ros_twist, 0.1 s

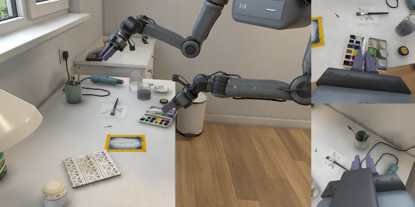R 503 -532 212, 71 -8 -70, 7 -98 18, 21. L 391 -149 63, 43 -59 -69, -81 -59 0, 12. Base. Camera 1063 735 592, -52 -75 -42, -83 56 4

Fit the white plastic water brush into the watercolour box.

right_twist: {linear: {x: 0.000, y: 0.000, z: 0.000}, angular: {x: 0.00, y: 0.00, z: 0.00}}
right_gripper: {position: 0.021}
left_twist: {linear: {x: 0.022, y: -0.031, z: -0.061}, angular: {x: 0.00, y: 0.00, z: 0.00}}
left_gripper: {position: 0.008}
cmd_vel: {linear: {x: 0.000, y: 0.000}, angular: {z: 0.00}}
